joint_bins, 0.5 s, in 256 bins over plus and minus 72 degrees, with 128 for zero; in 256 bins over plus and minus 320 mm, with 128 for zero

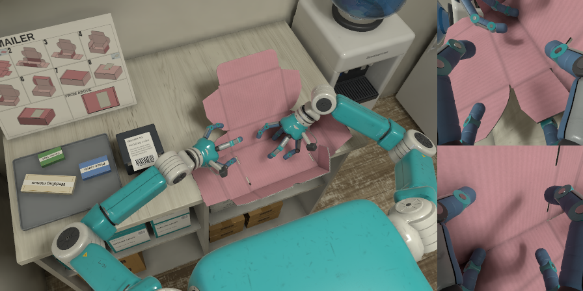R joints 46 51 -34 106 94 -79 4, 442 -157 897, -3 61 -79, 68 59 43, 92, tips 0 -52 123, 53 0 124, 0 53 123, -52 0 123. L joints 55 43 -55 112 63 -33 61, 473 -13 943, 33 -85 -40, -84 -7 -54, 92, tips 0 53 123, 53 0 123, 0 -53 123, -55 0 123. Torso joints 391. Base. Camera -70 240 1901, 48 -20 -85, -35 -94 2

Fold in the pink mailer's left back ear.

128 128 128 128 128 128 128 188 128 128 128 128 128 128 128 128 128 127 128 128 128 114 130 133 108 115 146 187 128 128 128 128 128 128 128 128 128 129 128 128 128 128 128 128
